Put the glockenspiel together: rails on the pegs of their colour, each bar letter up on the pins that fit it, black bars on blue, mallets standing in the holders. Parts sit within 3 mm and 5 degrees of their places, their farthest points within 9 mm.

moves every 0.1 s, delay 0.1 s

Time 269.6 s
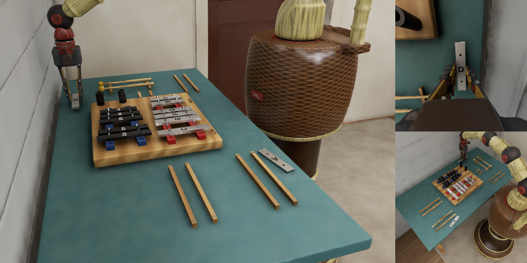C527 R384608547500600499404500473024e479494552

R523460484501509500500
R531460478501513499500
R536464474500516499500
R538466473499517499500
R541475471500518499500
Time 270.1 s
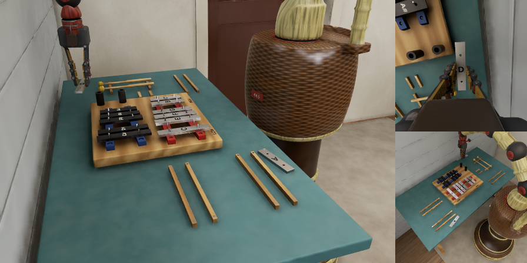C527 R401588535499600500400499499024e490468546

R544485469500519499500
R546493467500520499500
R547495467500520499500
R547497467500520499500
R546498467499520499500
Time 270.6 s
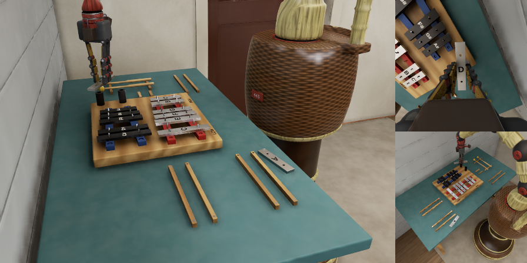C527 R424585518499600500406499534024e503452538

R546499468499520499500
R546500468500521499500
R546502468500521499500
R546503468500520499500
R546503468499520499500
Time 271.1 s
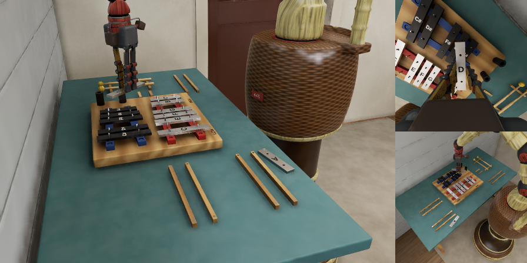C527 R448586501499600501425499566024e515444529

R545503468499520500500
R545505468499520500500
R546506468500520499500
R545506469500520499500
R544507469500520499500
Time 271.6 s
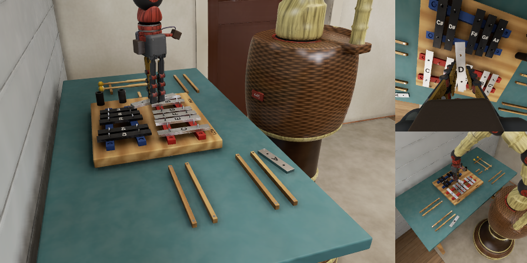C527 R469589486499600501450499587024e527440520

R541509472499518500500
R535511476499515500500
R523512485499510499500
R511512493499506499500
R503508498
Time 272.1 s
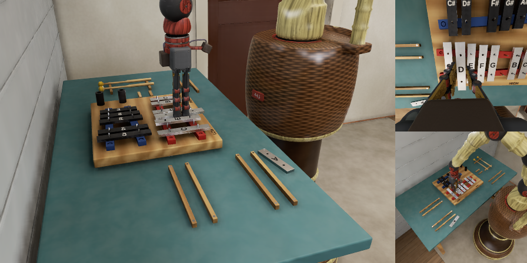C527 R484595475500600500471499596024e532441513

hold
hold
hold
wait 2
R500499503
hold
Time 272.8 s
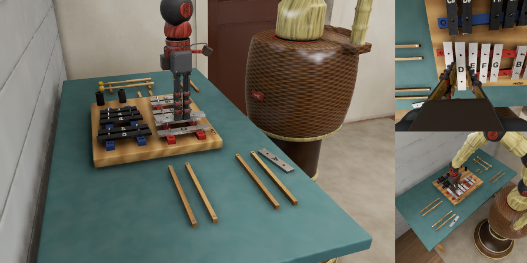C527 R484596475500600500472500596024e531442513

hold
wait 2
R501500500
R501501500500501501500
R501502500
R501503501
